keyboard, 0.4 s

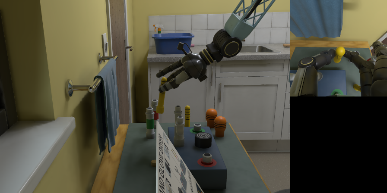R 63 307 1130, -82 57 7, 8 0 100, 14, tips 0 -18 174, 30 98 175, 0 19 177, -30 102 174. Camera 577, -1 29 96, 100 3 0

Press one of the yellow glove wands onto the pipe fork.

> d11 r39 s83 q7 l4 x14 index 0 -1 0 ring 0 -1 1
